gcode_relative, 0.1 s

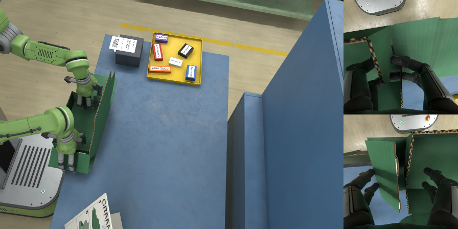R 381 -143 864, 8 -2 -100, 6 100 -1, 106, tips 18 -63 146, 18 58 146, -18 59 147, -18 -61 146. L 391 117 833, 18 -3 -98, 22 98 1, 0, tips 19 -14 128, 18 -27 134, -18 -6 130, -18 9 129. Base. Camera 642 -627 2064, 6 52 -85, 99 11 13

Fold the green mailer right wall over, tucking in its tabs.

T1 G91 G1 X0.0 Y-2.6 Z-2.4 A0.0 B0.0 C0.0 S90.0
T1 M100 (thumb) 0.0 1.9 -0.2
T1 M100 (ring) 0.0 1.2 -0.1
